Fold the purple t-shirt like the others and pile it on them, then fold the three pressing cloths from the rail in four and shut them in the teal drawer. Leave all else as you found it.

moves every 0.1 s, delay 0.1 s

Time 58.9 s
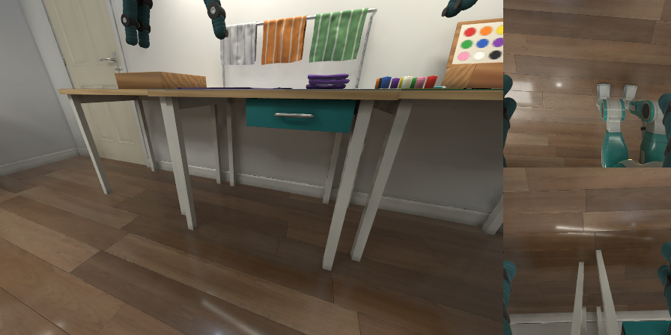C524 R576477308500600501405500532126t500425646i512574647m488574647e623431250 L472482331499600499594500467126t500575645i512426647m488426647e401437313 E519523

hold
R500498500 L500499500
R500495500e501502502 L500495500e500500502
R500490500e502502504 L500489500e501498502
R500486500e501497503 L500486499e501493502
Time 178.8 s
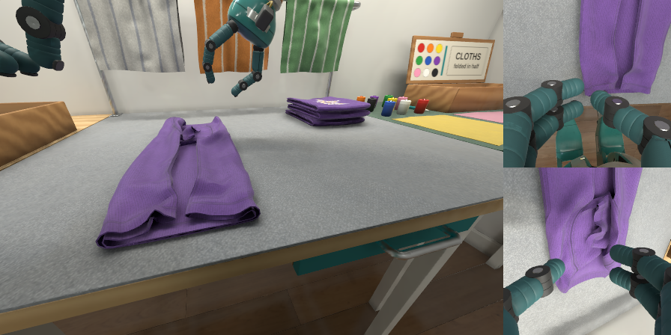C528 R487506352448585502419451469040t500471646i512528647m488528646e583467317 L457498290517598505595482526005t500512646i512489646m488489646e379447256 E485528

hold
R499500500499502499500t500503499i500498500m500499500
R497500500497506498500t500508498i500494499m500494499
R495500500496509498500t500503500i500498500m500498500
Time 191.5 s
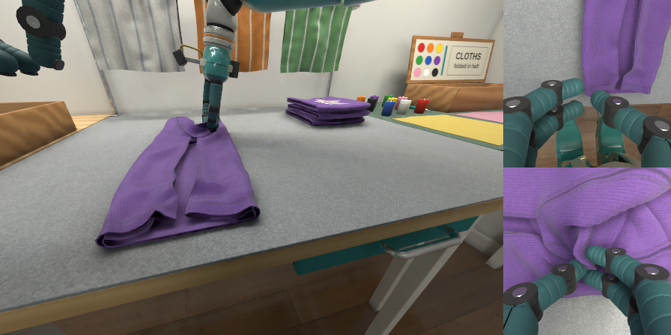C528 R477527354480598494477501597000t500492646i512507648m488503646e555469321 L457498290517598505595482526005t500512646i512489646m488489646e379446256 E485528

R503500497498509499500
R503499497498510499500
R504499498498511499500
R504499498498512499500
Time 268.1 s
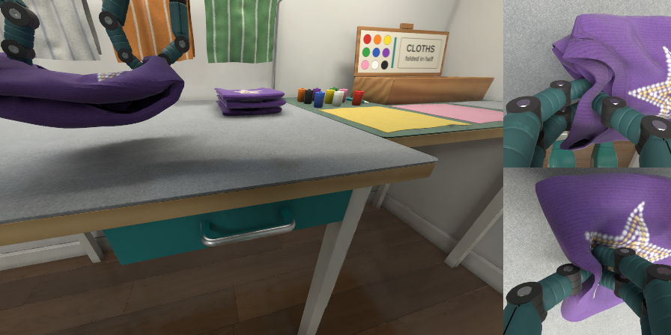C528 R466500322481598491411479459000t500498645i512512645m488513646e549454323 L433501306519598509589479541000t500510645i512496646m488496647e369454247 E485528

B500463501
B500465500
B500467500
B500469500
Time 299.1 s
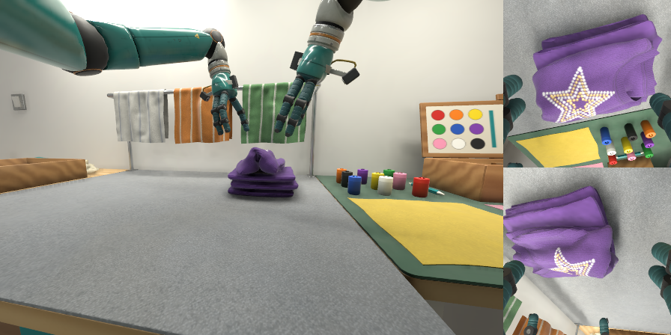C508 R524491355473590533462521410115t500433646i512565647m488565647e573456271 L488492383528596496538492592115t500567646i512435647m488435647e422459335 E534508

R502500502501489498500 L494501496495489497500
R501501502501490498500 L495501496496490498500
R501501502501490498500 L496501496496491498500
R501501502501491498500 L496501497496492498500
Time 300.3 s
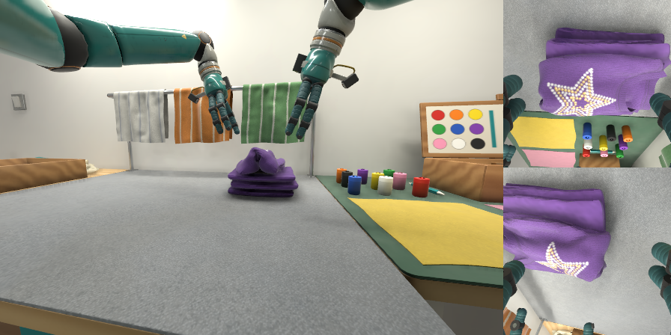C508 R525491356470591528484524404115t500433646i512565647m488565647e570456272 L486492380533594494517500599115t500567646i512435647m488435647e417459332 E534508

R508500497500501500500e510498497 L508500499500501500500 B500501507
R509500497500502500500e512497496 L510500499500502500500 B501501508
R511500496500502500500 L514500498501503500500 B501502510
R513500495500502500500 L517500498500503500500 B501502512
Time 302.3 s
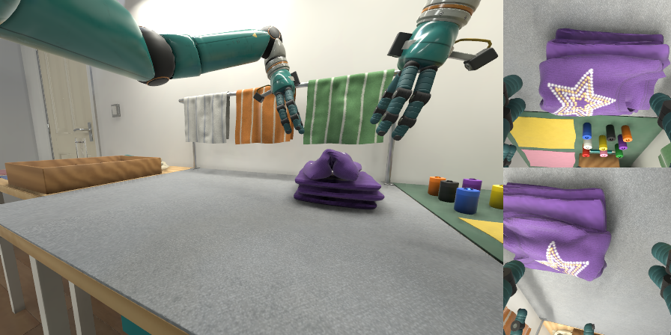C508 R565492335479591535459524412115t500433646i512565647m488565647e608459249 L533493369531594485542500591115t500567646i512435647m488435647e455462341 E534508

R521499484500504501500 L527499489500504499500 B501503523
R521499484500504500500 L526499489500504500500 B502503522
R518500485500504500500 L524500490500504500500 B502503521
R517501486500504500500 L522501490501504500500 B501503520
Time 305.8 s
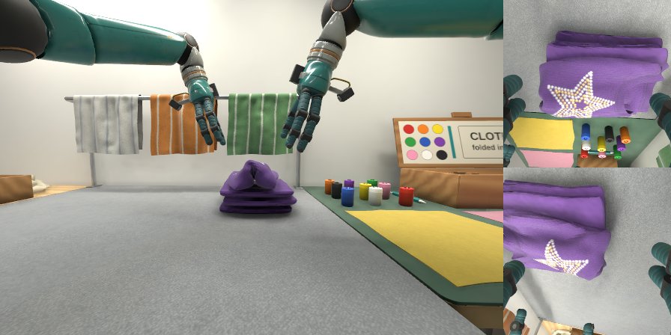C505 R521493350466591522500524403115t500433646i512565647m488565647e599460297 L479494368534594500500500600115t500567646i512435647m488435647e424461307 E500505

R483508529493504500500 L516506504499499500500
R483510530493504501500 L516509505499498500500
R484514528491505501500 L516513504499497500500
R485517526490505500500 L514517503499497500500
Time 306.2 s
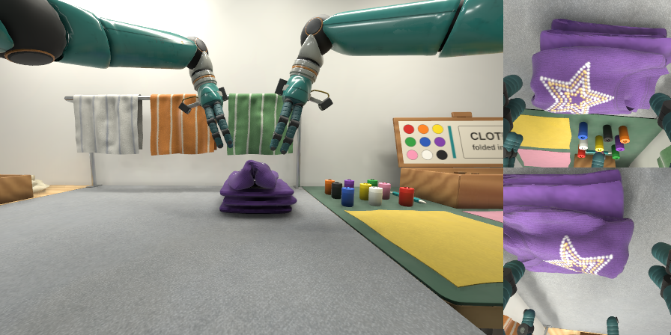C505 R514497362466593513494512401115t500433646i512565647m488565647e583463305 L486497370534594500498501600115t500567646i512435647m488435647e431462308 E500505

R489520522490505500500 L510520503499497500500
R493522515491505501500 L507521502
R498523508494504500500 L503522501500498499500
R500522503498502500500 L501523500501499499500
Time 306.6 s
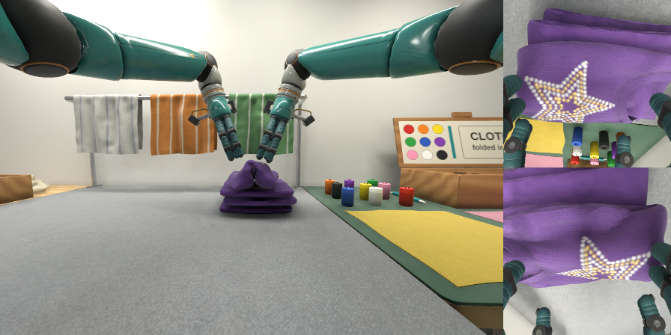C505 R510506370466594501487497401115t500433646i512565647m488565647e570466308 L490506371534594500494503600115t500567646i512435647m488435647e432467309 E500505

R502522501 L498523501
R504520500501501500500e510507499 L497521500501500500500
R503513500e508502498 L498513500
R501504500501500500500e504502499 L499505500
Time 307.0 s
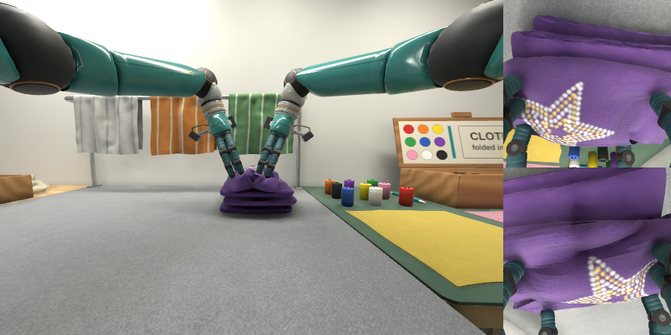C505 R511514370466594501485496401115t500433646i512565647m488566647e572469308 L489515371534594501493502600115t500567646i512435647m488435647e429472308 E500505

hold
Rm500500499
hold
hold
R500501500 L500501500
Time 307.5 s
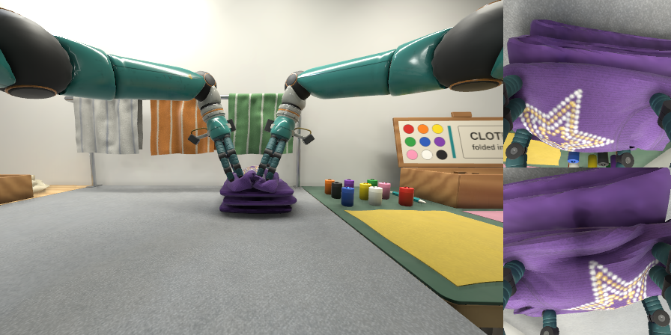C505 R511515370466594502486497401115t500433646i512565647m488566646e573470308 L489515371535594501493501600115t500567646i512435647m488435647e429472308 E500505

R500502500 L500502500
Rt500500499
hold
Ri500501500
Rm500499501
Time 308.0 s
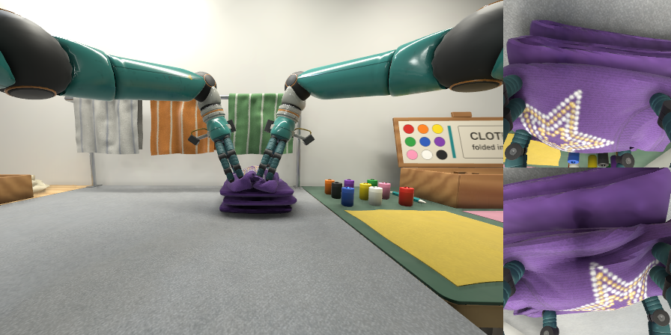C505 R511515370466594502486497401116t500433645i512566647m488566646e573470308 L489516371535594501493501600115t500567646i512435647m488435647e429472308 E500505

hold
R500502500t500500501 L500501500
R500503500 L500502500
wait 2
Rt500501500
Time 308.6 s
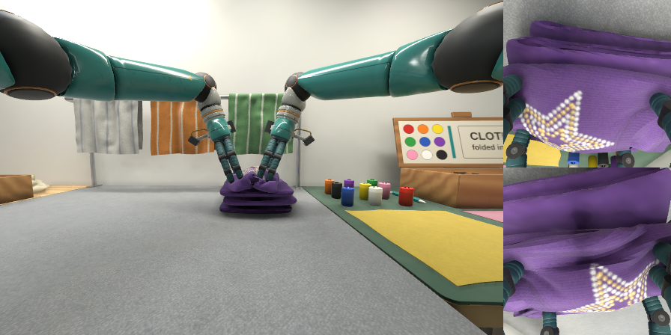C505 R511515370466594502486497401115t500433645i512565646m488566647e573470308 L489516371535594501493501600115t500567646i512435647m488435647e429472308 E500505

hold
Ri500499500
hold
hold
L500502501
hold
L500502500
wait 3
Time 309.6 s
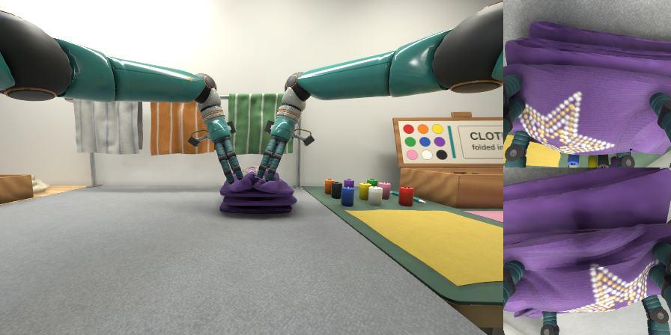C505 R511515370466594502486497401115t500433645i512565646m488565647e573470308 L489517371535594501493501600115t500567646i512435647m488434646e429473308 E500505

Ri500500501 L500501500
L500502500
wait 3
L500502501m500500501
Rt500500501 L500503501
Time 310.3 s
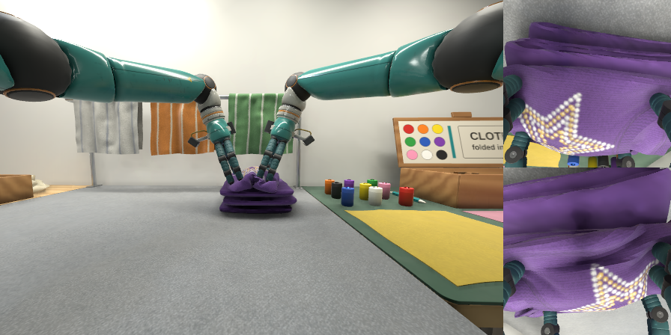C505 R511515370466594502486497401115t500433645i512566647m488566647e573470308 L489517371535594501493502600115t500567646i512434647m488434647e429473308 E500505

Ri500500499
L500502500m500501500
Rt500501500
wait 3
R502502501m500499500 L499501500
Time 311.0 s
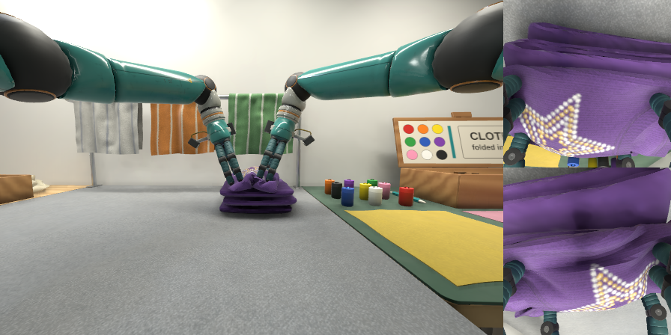C505 R511515370466594502486497401115t500434646i512566646m488565647e573470308 L489518371535594501493502600115t500567646i512434647m488434647e429473308 E500505

R504502501500499500500 L498501500i500501500
R505501500 L498501500501501500500
R505501500501499500500 L497501501
R506501500501498500500 L496501501501501501500
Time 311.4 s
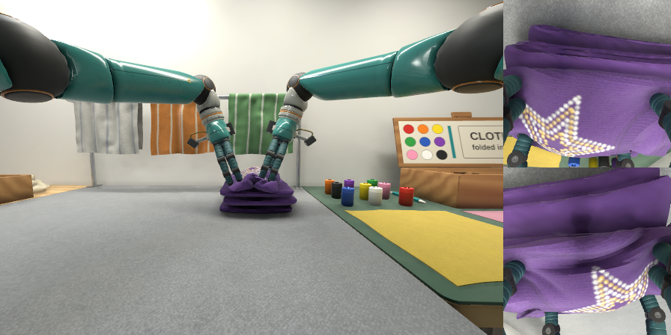C505 R512515370465594502487497401114t500434646i512566646m488565647e574470308 L488518371535594501494501600115t500567646i512435647m488434647e428473308 E500505

R507501500501498499500t500500499 L496501501501502501500
R507501500501498499500 L497500500
R506501500501498500500i500499500 L497500500501501500500t500499500
R506500500i500499501 L497500500
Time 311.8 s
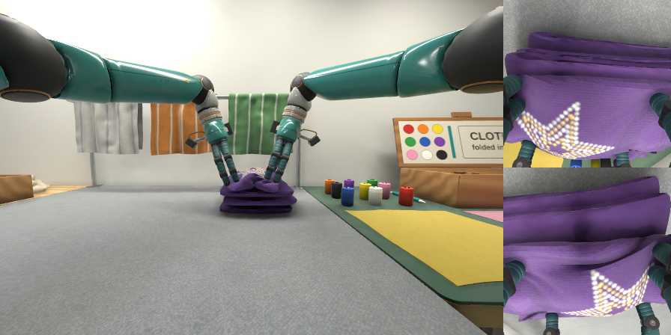C505 R515516370466594502490499401114t500434645i512566646m488565647e576471307 L487518371534594501496500600115t500567646i512435647m488434647e427473308 E500505

R506500500500498500500m500501500 L497500501500501500500
R504500500 L498500501500502500500m500501499
R503500501501499500500t500499501 L499500500t500501500
L499500500
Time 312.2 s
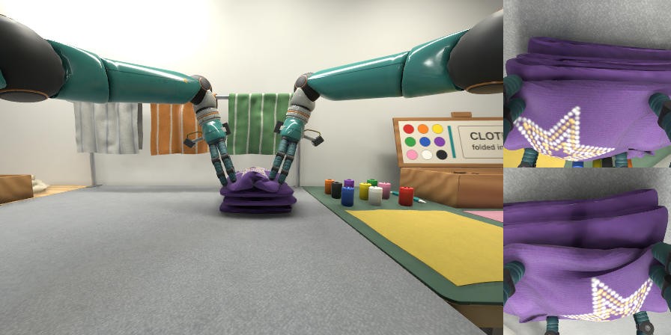C505 R517516370466594502492499400115t500434645i512565647m488566647e578471307 L486518371534594501498500600113t500566646i512435647m488435646e426473308 E500505

R501500500 L499500500m500499500
Ri500500499
hold
hold
Ri500501500
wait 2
Rt500501499
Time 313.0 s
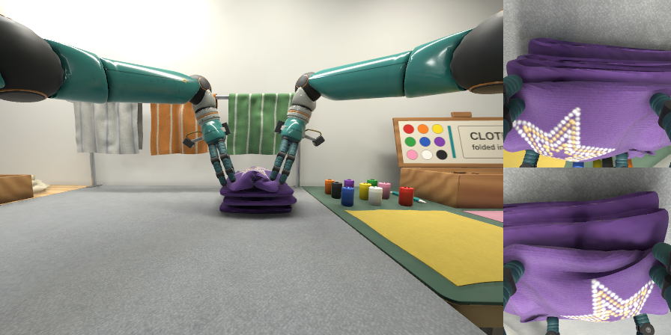C505 R517516370466594502492500400115t500434645i512566646m488566647e578471307 L486518371534594501498500600115t500567646i512435647m488435646e426473308 E500505

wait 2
R501488498 L499488498
R502478496 L497477496
R502482497 L498481497
hold
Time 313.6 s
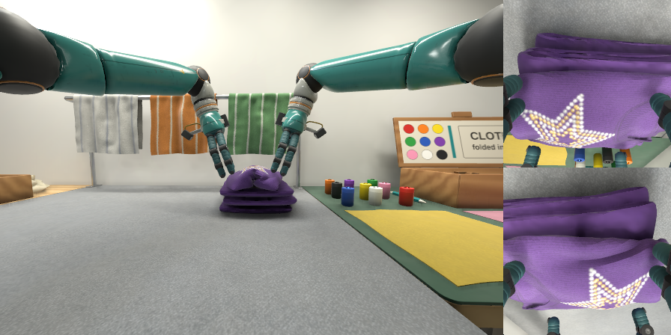C505 R518509369466594503492500400115t500434645i512566646m488566647e579468307 L485511370534594501498499600115t500567646i512435647m488434646e425470308 E500505

hold
hold
R499499496t500504500i500495500m500496500 L501499496501500500500t500495500i500504500m500505500
R498498493501499499500t500512500i500488500m500488500 L501498493502500501500t500487500i500512500m500513500
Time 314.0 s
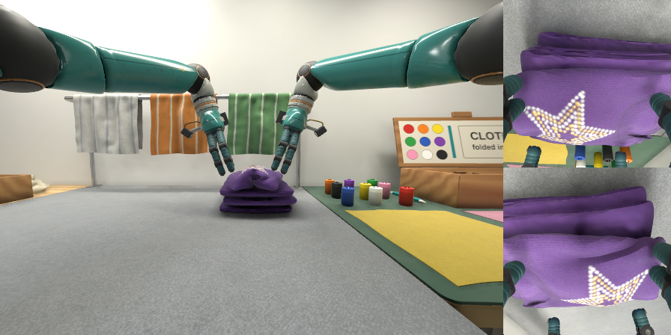C505 R518509369466594502492500400113t500435645i512565646m488565647e579468306 L485511369534594502498499600113t500566646i512436647m488435646e424470307 E500505

R498498491503499498500i500488500m500488500 L501498491502500501500i500512500m500513500
R499499490503499498500t500509500i500488500m500488500 L502498491502501501500t500491500i500512500m500513500
R499499490503499499500t500505500i500488500m500488500 L502497490503501501500t500495500i500512500m500513500
R498498489503499499500t500504500i500488500m500488500e511496496 L503497488503500502500t500496500i500512500m500513500
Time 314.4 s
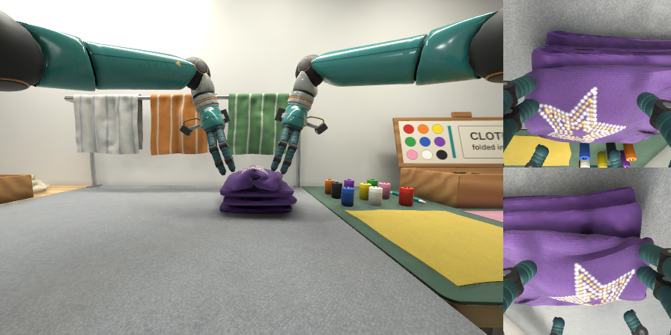C505 R517509365468595506494504400087t500446645i512550646m488551647e583468305 L486510365532594505499495600086t500554646i512450647m488451646e420470306 E500505

R498497488503499498500t500505500i500489500m500488500e510494496 L503497487503500502500t500495500i500511500m500506500
R497496487503499498500t500507500i500495500m500495500 L503497487503501502500t500493500i500505500m500506500
R497497486503499498500t500509500i500496500m500496500 L503497487503501502500t500491500i500504500
R498497486503499498500t500509500 L503496486503500501500t500495500i500501500m500501500
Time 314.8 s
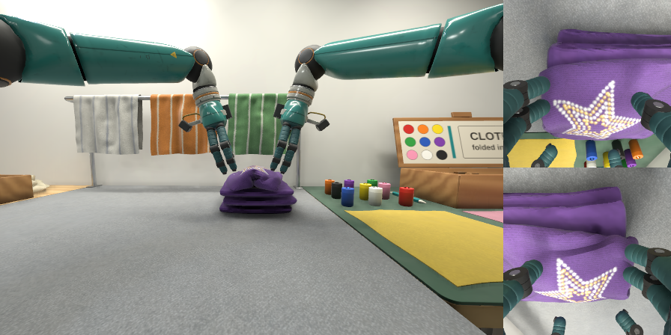C505 R516507359471595510495510401071t500453645i512541646m488541647e588466304 L487509360529595510500490600070t500547646i512459647m488460646e416469305 E500505

R498497487503499498500t500504501i500493500m500493500 L503496486503500501500t500495500i500507500m500506500
R498498488503498499500t500502500i500499500m500499500 L502497488503501502500t500498500i500501500m500501500
R498498489503498499500t500507500i500494500m500494500 L503497490503501502500t500493500i500505500m500505500
R498498490503499498500t500502500i500502500m500502500 L503497490502500501500t500497500i500498500m500498500
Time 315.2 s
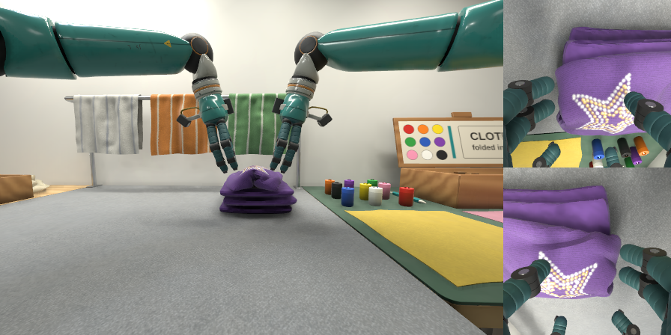C505 R515506354473595515498514401061t500459645i512537646m488537647e591465302 L488507354527595514501485599062t500542646i512463647m488463646e413468304 E500505

R498498491 L502498491502500501500
R499499493502500499500 L501498493502501501500
R499499496 L501499496
hold
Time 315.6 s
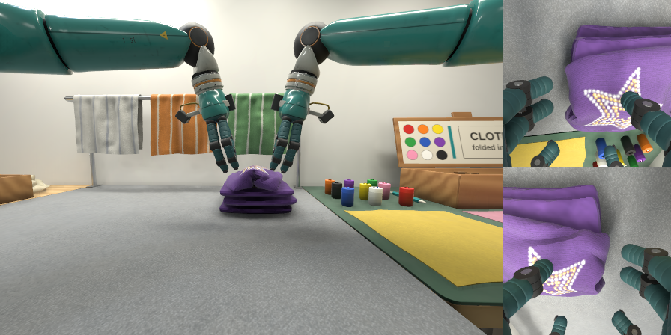C505 R515506351474595518498518402061t500460646i512539646m488539647e592464302 L489506351526595517501482598061t500540646i512461647m488461646e412468303 E500505

hold
R500500500
hold
R499501500502499500500 L501501499503500499500
R497502500505500499500 L502503499505500499500
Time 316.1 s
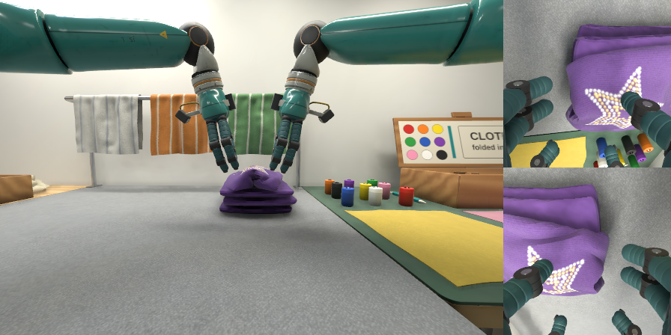C505 R514506351474595518499519402062t500460646i512539646m488539647e592464301 L489507351527595518501481598061t500540646i512461647m488461646e411468303 E500505

R496505499507501498500 L502505499506500499500
R495507499508500498500 L502507499508500498500
R494511500508500499500 L502510499509501497500
R493513500509500499500e500501500 L503513499509501497500
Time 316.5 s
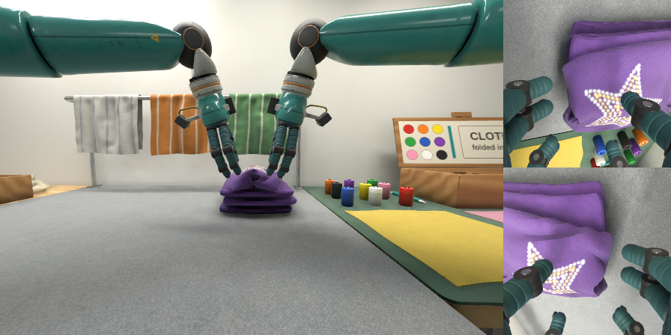C505 R512509351477593529499530405062t500460646i512539646m488539647e593465301 L490510351530591528501470595061t500540646i512461647m488461646e407470302 E500505

R493515501509501499500 L504515500508501498500
R494515502507501499500 L504515500507501498500
R495518504505500498500 L503516502506501497500
R495516506505500498500 L502515504505501497500
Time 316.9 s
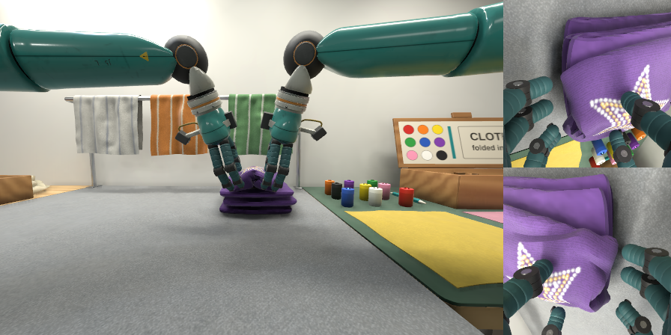C505 R510516352479589539499540408062t500460646i512539646m488539647e592468302 L492516351533586538501460591061t500540646i512461647m488461646e404475300 E500505

R497510504 L501510503
hold
hold
hold
Rt500504500i500496500m500496500 Lt500496500i500504500m500504500
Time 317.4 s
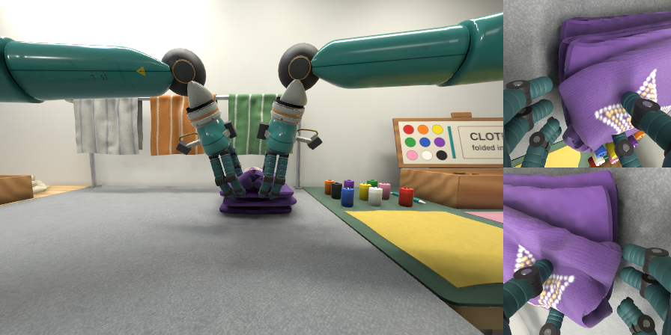C505 R509518353480589542499542409062t500460646i512539646m488539647e591469302 L492519352535585539501458591061t500540646i512461647m488461646e404477300 E500505

Rt500505500i500495500m500495500 Lt500495500i500505500m500505500
Rt500505500i500495500m500495500 Lt500495500i500505500
Rt500505500i500495500m500495500 Lt500495500i500505500m500505500
Rt500505500i500495500m500495500 Lt500495500i500505500m500505500
Rt500505500i500495500m500495500 Lt500494500i500505500m500505500
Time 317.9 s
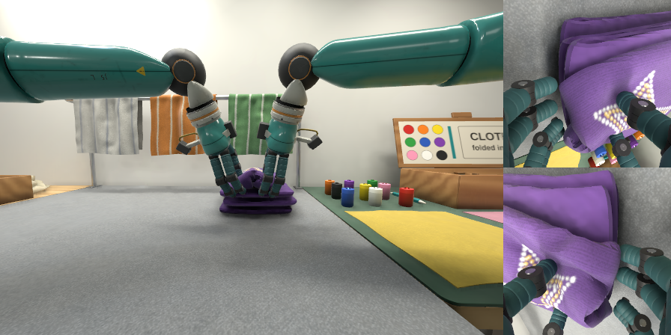C505 R509518353480589542499542409051t500465646i512533647m488533647e591469302 L492519352535585539501458591050t500534646i512467647m488466646e404477300 E500505

Rt500505500i500495500m500495500 Lt500494500i500505500m500505500
Rt500506500i500495500m500495500 Lt500494500i500505500m500505500
Rt500506500i500495500m500495500 Lt500494500i500505500m500505500
Rt500506500i500495500m500495500 Lt500494500i500505500m500505500
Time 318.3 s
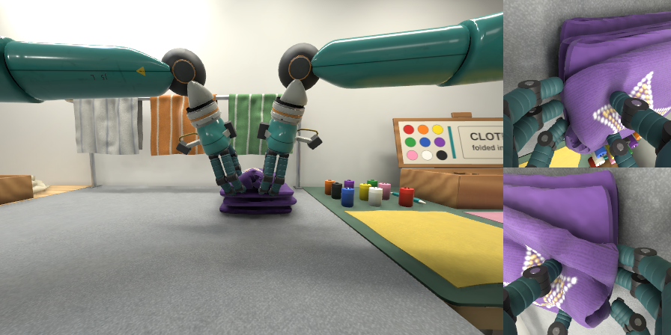C505 R509518353480589542499542409041t500470646i512528647m488528647e591469302 L492519352535585539501458591038t500528646i512472647m488472646e404477300 E500505

Rt500506500i500495500m500495500 Lt500494500i500505500m500504501
Rt500506499i500495500m500495500 Lt500494499i500505500m500504500
Rt500507499i500495500m500495500 Lt500494499i500505500m500505500
Rt500507499i500495500m500495500 Lt500494500i500505500m500506500
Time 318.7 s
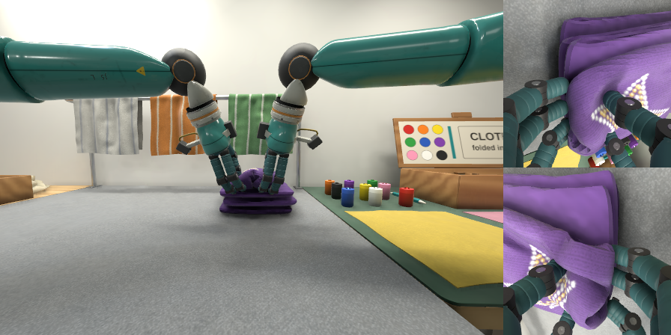C505 R509518353480589542499542409032t500474646i512524647m488522647e591469302 L492519352535585539501458591027t500522646i512477647m488477647e404477300 E500505

Ri500499500m500495500 Lt500495500i500506500
Rt500506500m500494500 Lt500495500i500501500m500505500
R500501501t500506500m500499500 Lt500494500m500506500
Rt500506499i500500499 Lt500494499m500506499
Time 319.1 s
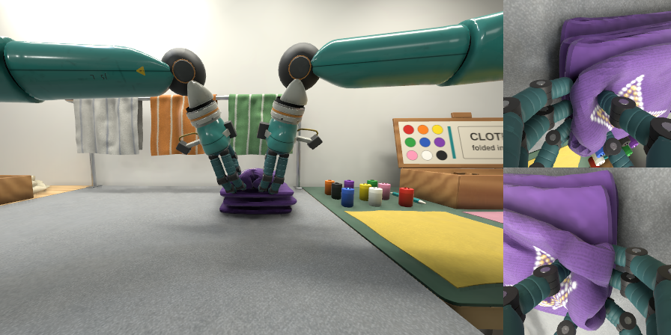C505 R509518353480589542499542409026t500478646i512523647m488520648e591469302 L492519352535585539501458591019t500517646i512480647m488482647e404477300 E500505

Rt500502499i500498499m500497499 Lt500493499m500506499
Rt500507497i500494498m500492497 Lt500493499m500506499
Rm500492498
Lt500499499m500506500
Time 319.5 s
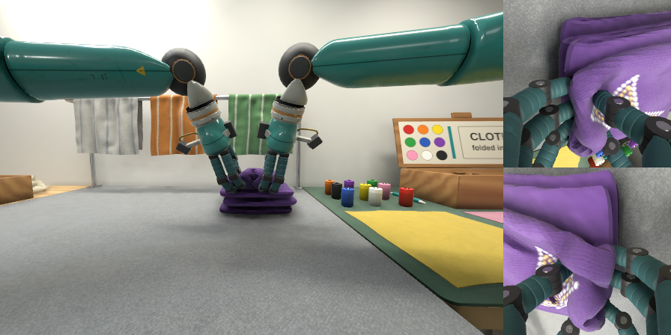C505 R509518353480589542499542409023t500481645i512522646m488519647e591469302 L492519352535585539501458591013t500513646i512479647m488486647e404477300 E500505

Lt500499499
Lm500507499
Lm500508499
hold
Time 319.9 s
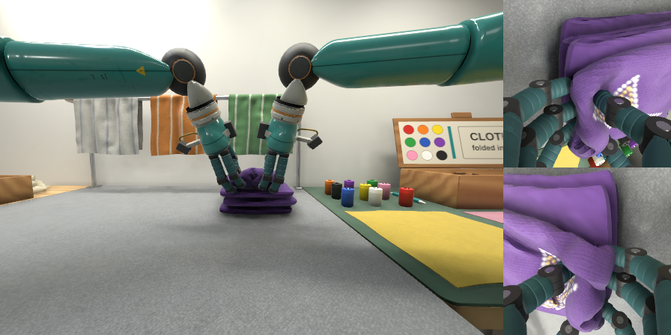C505 R509518353480589542499542409018t500482645i512521646m488515646e591469302 L492519352535585539501458591013t500514646i512480647m488490648e404477300 E500505

Lm500508499
Lt500492497i500505498m500507497
Lt500482492i500514496m500515493
Lt500472485i500521492m500522488
Lt500478488i500516494m500518490
Lt500482491i500510496m500516492
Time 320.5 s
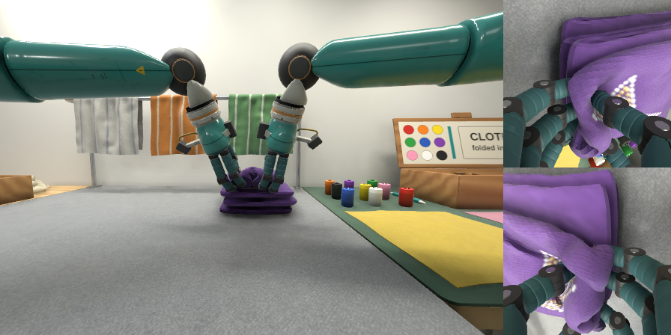C505 R509518353480589542499542409016t500483644i512520646m488514646e591469303 L492518352535585539501458591004t500511645i512487645m488492647e404477300 E500505

L500502501t500481491i500510497m500517492
Lt500480490i500510496
Li500511496m500519491
L500502501t500479489i500512495
Lt500478488m500520490
L500502501t500477488i500513495
R500502501 L500502501t500477487m500521489
Lt500476487i500514494m500522489
Ri500497500 Lt500475486
Li500515494
L500502501t500474485i500516493m500523488
Lt500473484m500524487
hold
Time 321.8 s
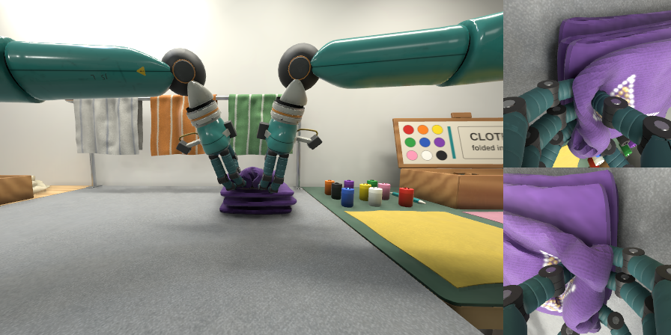C505 R509518353480589542499542409016t500483644i512519646m488514646e591469303 L492519353535585539501457590004t500511645i512487645m488492647e404477300 E500505

hold
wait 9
R500499500501500500500t500504499 L500499500501499501500
R500495499503500500500 L499495500503499501500
R500492499504501499500 L499492499504499502500
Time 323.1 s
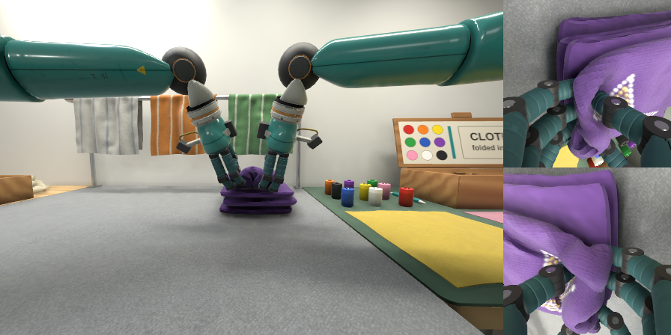C505 R509517353480588543499544410015t500484644i512518646m488514646e591469302 L492518353534584541501456590004t500511645i512487645m488492647e404476300 E500505

R500491499504501499500t500504499i500497499m500497499 L499491499504499502500t500478488i500512495m500520490
R501492498505500499500t500504499i500497499m500496499 L499492499504499503500t500484492i500507497m500515493
R502493499505500499500t500505499i500496499m500495499 L498493500505498503500t500487495i500504499m500512495
R502494499505501499500t500506498i500496499 L498494499506497503500
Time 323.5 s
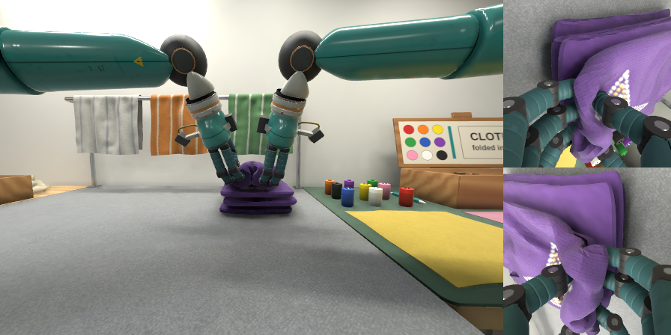C505 R509514353482585549499550413011t500486644i512516645m488513646e592467302 L491514352530583548501450586004t500511645i512487645m488492647e404474300 E500505

R503495500505501499500t500507498i500496499m500494498 L497495499505497503500t500487494
R504496499505501499500t500508497i500495499m500493498 L497496499505497504500i500506498
R505497499505501499500t500508497i500495499 L496496499505497504500m500513495
R506497499505501499500t500509496m500492497 L496497499505497504500
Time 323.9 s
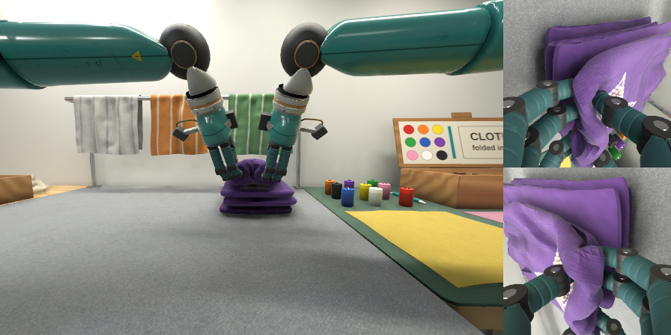C505 R511512353484581556499557418007t500488644i512513645m488512646e593466301 L490512352523580555500443582005t500511646i512487645m488492647e405473300 E500505

R506498499505501498500t500510496i500495498m500491497 L495498499505498504500
R506499499504501498500t500511495i500494498m500490496 L495499499504498503500
R507499500504501499500t500511495 L494499500504497503500t500484492i500508497m500515493
R508500500504501499500t500512495i500493498m500489496 L494500501503497503500t500481490i500510496m500518492
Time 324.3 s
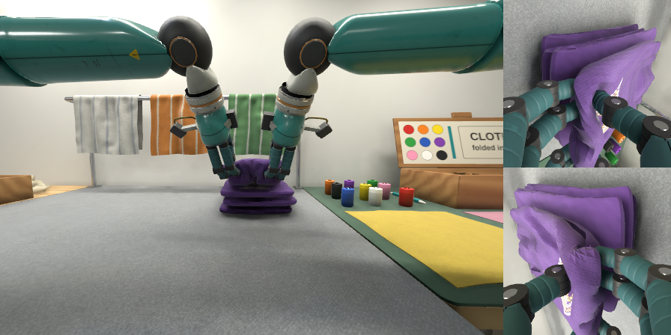C505 R513511352485577562499562422006t500489644i512511644m488512646e595466300 L488511352518577561501438578004t500511646i512487645m488491647e405472301 E500505

R508501500503501499500t500513494m500488495 L494500500503498503500t500478488i500512495m500520490
Rt500514493i500493497m500487495 Lt500476486i500513494m500522489
Rt500515493i500492497m500487495 Lt500474485i500515494m500524488
Rm500486495 Lt500472483i500516493m500525487
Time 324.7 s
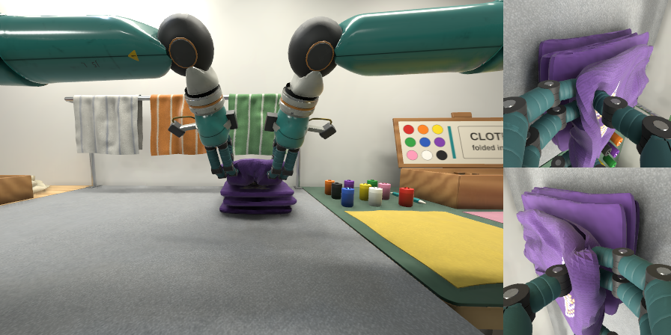C505 R514511352486576564499564424004t500490644i512510644m488511646e596466300 L488511351516576563502436576003t500511645i512489644m488491647e405472301 E500505

Rt500516492i500491496m500486494
Rt500517491i500490496m500484493
R503501501t500518491 L496501501
R500504502501502499500i500489496m500483493 L495504503501498501500
R497508503502502498500t500519490i500488495 L494508504502497502500
R497511502502502497500t500520489m500482492 L494512503502497502500
R499512502502503497500i500487494m500481491 L496514502502497502500e501503501
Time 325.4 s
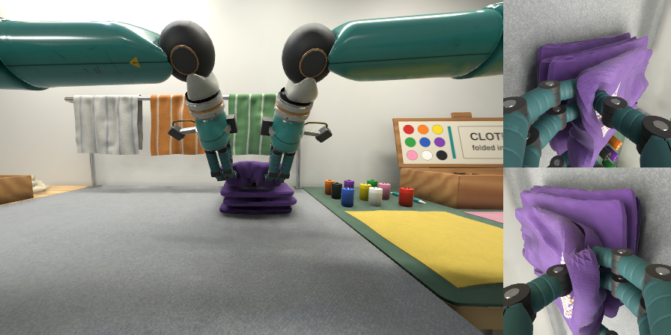C505 R512513353488574566500566425003t500490644i512510644m488511646e593468302 L487513352513574566501434575003t500511645i512489644m488492647e406474301 E500505

R500512501t500522488i500486494 L497514501501498502500
R502510501500502499500m500480491 L498511500500498502500
R502507500500502499500t500523487i500485493 L498507500
Rt500524486m500479490
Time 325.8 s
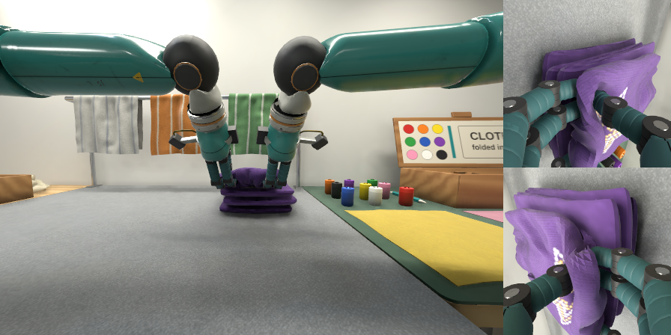C505 R511516353491574567499567426003t500490644i512509644m488510646e591469303 L487517352511574567501433574003t500511645i512489644m488492647e407474302 E500505

Ri500484493
hold
Ri500485493
Rt500515492i500493496m500488494
R503502501498500499500t500496499i500507500m500505499
Rt500483501i500517502m500516501
R503501500498501500500t500480502i500519503m500518501
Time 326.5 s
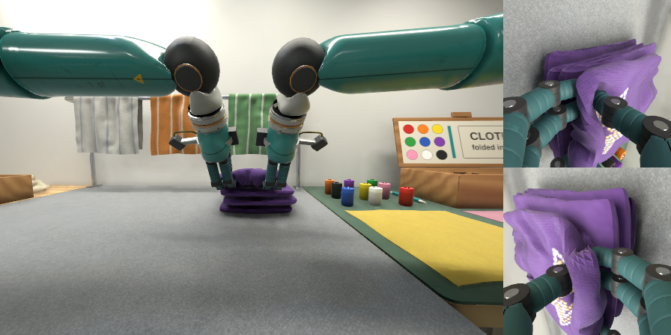C505 R512516353492574566500567425007t500488644i512512644m488513645e591469303 L487517352510574567501433574003t500511645i512488644m488492647e407474302 E500505

Rt500481502i500515502m500517501
R500501499498500500500t500492501i500514502 Lt500475486i500514494m500522489
R500501499498500500500t500499500m500503500 Lt500480490i500509497m500518492
R499499499498500500500i500502500m500499500 Lt500485493i500505498m500514494
